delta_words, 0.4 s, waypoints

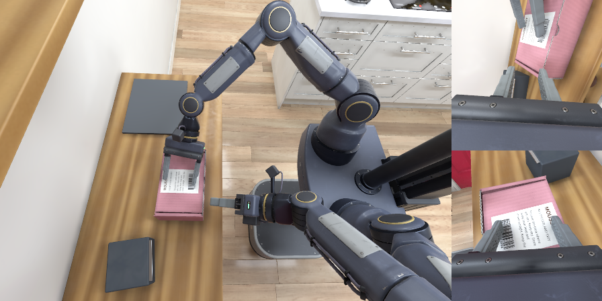R -96 650 216, -16 60 -78, -98 -3 17, 78. L 24 590 131, -85 49 18, 52 84 15, 38. Base. Camera 1614, 6 90 43, 100 -7 0

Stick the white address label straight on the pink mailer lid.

R right 1 up 9 away 1 tipaway 0 open 2 L right 11 up 21 near 68 tipaway 11 ccw 10 tipright 4 open 62 B500499500
